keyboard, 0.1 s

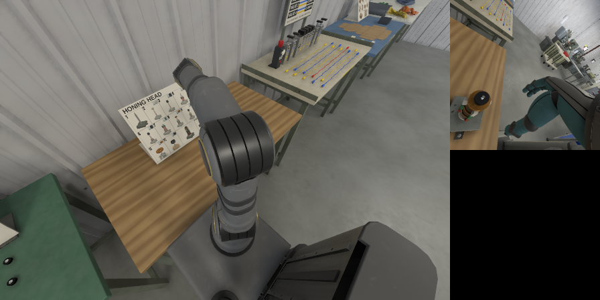R 3 418 464, 0 100 0, 98 0 20, 70, tips 13 -2 104, 21 81 105, 6 81 105. Base. Camera 720, 0 79 61, 100 0 0

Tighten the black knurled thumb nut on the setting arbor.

> x1
